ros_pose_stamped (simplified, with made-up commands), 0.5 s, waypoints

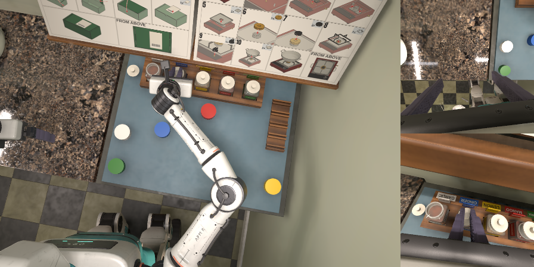R 703 -245 144, 63 -5 -78, -8 -100 0, 14. L 440 175 279, 0 0 -100, 0 -100 0, 128. Base. Camera 332 -328 1158, 15 0 -99, 2 -100 1
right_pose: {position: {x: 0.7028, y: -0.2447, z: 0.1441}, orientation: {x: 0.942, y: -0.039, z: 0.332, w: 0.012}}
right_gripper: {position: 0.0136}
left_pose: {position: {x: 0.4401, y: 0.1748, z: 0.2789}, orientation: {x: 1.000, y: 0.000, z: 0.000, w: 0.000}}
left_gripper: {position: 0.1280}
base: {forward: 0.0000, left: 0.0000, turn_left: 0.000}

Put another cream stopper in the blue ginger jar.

right_pose: {position: {x: 0.7031, y: -0.2448, z: 0.1389}, orientation: {x: 0.942, y: -0.038, z: 0.332, w: 0.012}}
right_gripper: {position: 0.0276}
left_pose: {position: {x: 0.4400, y: 0.1749, z: 0.2789}, orientation: {x: 1.000, y: 0.000, z: 0.000, w: 0.000}}
